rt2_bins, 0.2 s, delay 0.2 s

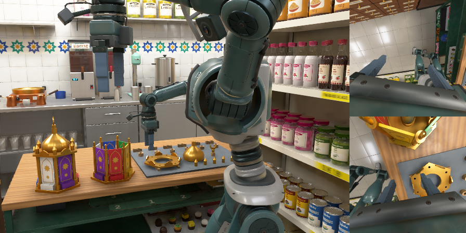R 348 -368 140, 0 1 -100, 40 -92 -1, 66. L 305 359 484, 0 0 -100, 0 -100 0, 110. Base. Camera 127 1002 538, 7 -98 -19, -100 -7 -1

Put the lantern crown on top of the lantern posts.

0 107 112 110 128 128 128 102 128 128 128 128 128 128 0 128 128 128
